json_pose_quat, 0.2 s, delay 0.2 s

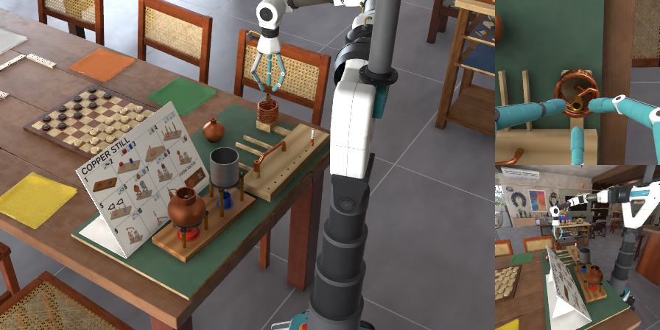R 385 -619 185, 0 0 -100, -74 -67 0, 30, tips 0 -21 199, 18 11 200, -19 11 200. Base. Camera -121 1396 1496, 22 -75 -63, -96 -28 0
{"arm": {"position": [0.385, -0.619, 0.185], "rotation": [0.000, -0.915, 0.403, 0.000], "gripper": 0.030, "thumb": [0.000, -0.021, 0.199], "index": [0.018, 0.011, 0.200], "middle": [-0.019, 0.011, 0.200]}, "base": [0.000, 0.000, 0.000]}

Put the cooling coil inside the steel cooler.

{"arm": {"position": [0.383, -0.618, 0.146], "rotation": [0.000, -0.918, 0.397, 0.000], "gripper": 0.027, "thumb": [0.000, -0.018, 0.199], "index": [0.016, 0.009, 0.200], "middle": [-0.016, 0.009, 0.200]}}
